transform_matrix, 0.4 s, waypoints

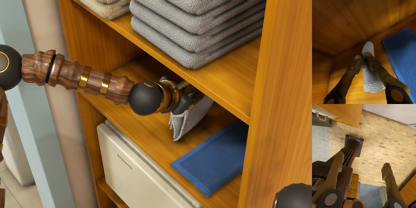R 388 -195 1400, 0 0 -100, 0 -100 0, 100. L 634 266 1373, 85 15 -51, -2 -95 -30, 8. Camera 27 -363 2137, 45 58 -68, 77 -63 -4
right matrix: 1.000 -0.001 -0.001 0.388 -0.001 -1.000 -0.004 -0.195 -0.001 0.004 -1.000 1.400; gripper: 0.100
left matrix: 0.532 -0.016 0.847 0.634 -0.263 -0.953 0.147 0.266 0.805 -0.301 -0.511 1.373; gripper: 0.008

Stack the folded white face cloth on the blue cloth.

right matrix: 1.000 -0.001 0.000 0.388 -0.001 -1.000 -0.003 -0.195 0.000 0.003 -1.000 1.400
left matrix: 0.533 -0.013 0.846 0.639 -0.262 -0.953 0.150 0.144 0.805 -0.301 -0.511 1.313; gripper: 0.007
